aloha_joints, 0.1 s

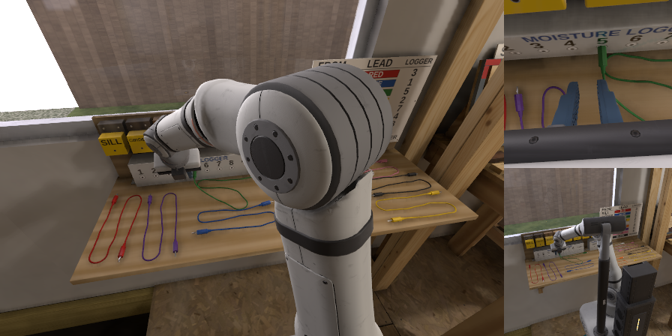R joints -33 12 107 -24 37 47, 558 259 82, 50 3 -87, 4 -100 -1, 21. Torso joints 270. Base. Head -9 38. Camera 9 136 514, 78 -12 -61, -15 -99 0
[-0.579, 0.212, 1.867, -0.427, 0.649, 0.827, 0.19, 0.270, 0.000, 0.000, 0.000, -0.152, 0.660]

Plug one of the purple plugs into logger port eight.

[-0.686, 0.209, 1.843, -0.449, 0.700, 0.899, 0.19, 0.270, 0.000, 0.000, 0.000, -0.153, 0.660]
